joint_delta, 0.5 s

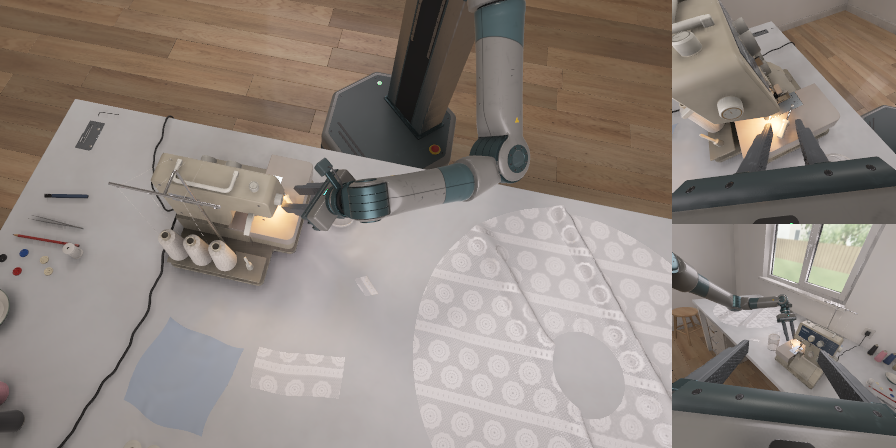R joints 46 40 -19 126 -78 71 -19, 509 -84 411, 12 93 -34, 99 -11 5, 128. L joints 27 50 -14 93 -92 79 -50, 634 368 129, 31 -62 -72, -89 -45 0, 42. Torso joints 691. Camera 795 777 1023, -22 -31 -92, -84 53 2

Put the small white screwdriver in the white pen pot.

L507482483493482491501500
